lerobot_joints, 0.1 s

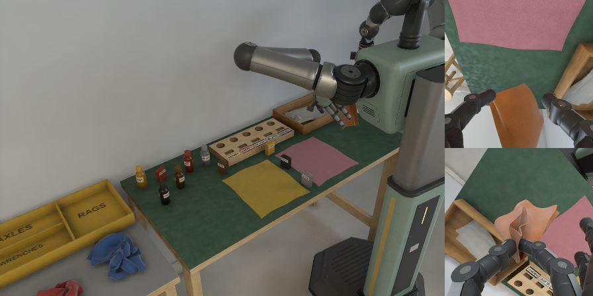R joints 130 32 -106 138 -72 24 51, 363 -126 305, 7 -4 -100, -82 57 -8, 0, tips 0 -11 145, 23 78 145, 0 5 148, -23 77 145. L joints 106 44 -110 144 -52 -7 15, 338 60 201, 6 -40 -91, 99 15 0, 55, tips 0 37 145, 23 -103 129, 0 -36 147, -23 -102 129. Torso joints 776. Base. Camera -824 1104 1083, 75 -34 -57, -45 -89 -6
{"right_j1.pos": 130.2, "right_j2.pos": 31.8, "right_j3.pos": -105.7, "right_j4.pos": 138.4, "right_j5.pos": -72.0, "right_j6.pos": 23.9, "right_j7.pos": 50.5, "right_grip.pos": 0, "right_thumb_x.pos": 0.0, "right_thumb_y.pos": -10.6, "right_thumb_z.pos": 145.1, "right_index_x.pos": 23.0, "right_index_y.pos": 78.1, "right_index_z.pos": 144.6, "right_middle_x.pos": 0.0, "right_middle_y.pos": 5.2, "right_middle_z.pos": 147.6, "right_ring_x.pos": -23.0, "right_ring_y.pos": 77.3, "right_ring_z.pos": 145.1, "left_j1.pos": 106.2, "left_j2.pos": 44.3, "left_j3.pos": -110.2, "left_j4.pos": 144.3, "left_j5.pos": -52.4, "left_j6.pos": -7.1, "left_j7.pos": 14.8, "left_grip.pos": 44, "left_thumb_x.pos": 0.0, "left_thumb_y.pos": 37.4, "left_thumb_z.pos": 144.8, "left_index_x.pos": 23.0, "left_index_y.pos": -102.7, "left_index_z.pos": 128.9, "left_middle_x.pos": 0.0, "left_middle_y.pos": -35.6, "left_middle_z.pos": 146.8, "left_ring_x.pos": -23.0, "left_ring_y.pos": -102.3, "left_ring_z.pos": 129.1, "t1.pos": 776.1, "forward.pos": 0.0, "left.pos": 0.0, "turn_left.pos": 0.0}

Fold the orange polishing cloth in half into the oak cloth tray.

{"right_j1.pos": 131.6, "right_j2.pos": 32.0, "right_j3.pos": -107.7, "right_j4.pos": 138.4, "right_j5.pos": -71.0, "right_j6.pos": 24.3, "right_j7.pos": 55.3, "right_grip.pos": 0, "right_thumb_x.pos": 0.0, "right_thumb_y.pos": 23.4, "right_thumb_z.pos": 122.7, "right_index_x.pos": 23.0, "right_index_y.pos": 78.2, "right_index_z.pos": 144.4, "right_middle_x.pos": 0.0, "right_middle_y.pos": -42.4, "right_middle_z.pos": 106.3, "right_ring_x.pos": -23.0, "right_ring_y.pos": 78.0, "right_ring_z.pos": 145.3, "left_j1.pos": 104.4, "left_j2.pos": 46.2, "left_j3.pos": -110.3, "left_j4.pos": 144.4, "left_j5.pos": -49.8, "left_j6.pos": -8.7, "left_j7.pos": 12.0, "left_grip.pos": 44, "left_thumb_x.pos": 0.0, "left_thumb_y.pos": 38.0, "left_thumb_z.pos": 144.9, "left_index_x.pos": 23.0, "left_index_y.pos": -103.2, "left_index_z.pos": 128.8, "left_middle_x.pos": 0.0, "left_middle_y.pos": -36.0, "left_middle_z.pos": 146.9, "left_ring_x.pos": -23.0, "left_ring_y.pos": -102.4, "left_ring_z.pos": 129.0, "t1.pos": 776.4, "forward.pos": 0.0, "left.pos": 0.0, "turn_left.pos": 0.0}
